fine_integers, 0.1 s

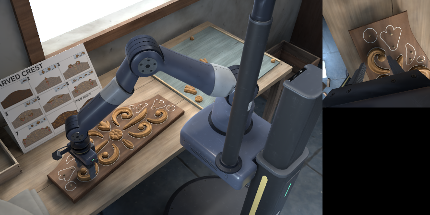R 315 488 58, 0 1 -100, 100 10 0, 64. Base. Camera -435 801 1136, 53 -48 -70, -67 -74 0
31525,48820,5758,-21078,-23203,-64,6421,0,0,0

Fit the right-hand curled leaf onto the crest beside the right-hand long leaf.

31445,47008,7673,-20980,-23298,-45,3421,8,-21,0
